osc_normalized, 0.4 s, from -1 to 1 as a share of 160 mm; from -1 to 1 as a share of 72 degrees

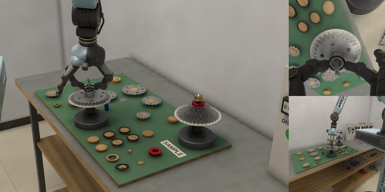R 431 364 153, 0 16 -99, -96 28 5, 33, tips 0 -30 158, 30 100 174, 0 27 160, -30 101 174. Camera 300 -976 740, 22 88 -42, 97 -24 1

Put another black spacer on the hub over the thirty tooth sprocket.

[0.001, 0.000, -0.020, -0.087, 0.030, -0.006, 0.76, 0.000, 0.000, 0.000, 0.000, 0.000, 0.000, 0.000, 0.000, 0.000, 0.000, 0.000, 0.000]
